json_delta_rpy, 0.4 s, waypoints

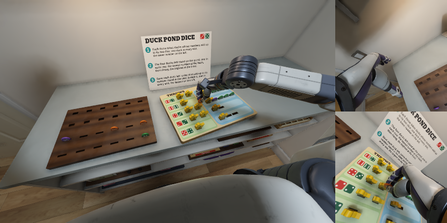R 451 -270 909, 0 0 -100, 100 9 0, 1, tips 15 37 124, 24 54 125, 6 53 125, -10 42 56, -22 41 51. L 607 380 1218, 0 0 -100, -100 0 0, 96, tips 15 12 123, 21 -106 124, 4 -106 125, -13 -107 122, -28 -104 102. Base. Head -15 51. Camera 123 -19 1284, 61 -16 -78, -25 -97 0

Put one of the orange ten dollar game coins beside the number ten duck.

{"right": {"position": {"x": -15.5, "y": -99.3, "z": -10.0}, "rotation": {"roll": -0.5, "pitch": 0.1, "yaw": 1.0}, "grip": 0.00, "thumb": {"thumb_x": 1.7, "thumb_y": 13.4, "thumb_z": -4.9}, "index": {"index_x": -1.1, "index_y": -6.2, "index_z": -2.0}, "middle": {"middle_x": -0.4, "middle_y": -7.3, "middle_z": -3.4}, "ring": {"ring_x": -0.1, "ring_y": -0.3, "ring_z": 0.2}, "little": {"little_x": 1.0, "little_y": -1.2, "little_z": 1.4}}, "left": {"position": {"x": 0.5, "y": 0.4, "z": -0.1}}, "base": {"forward": 0.0, "left": 0.4, "turn_left": 0.0}}
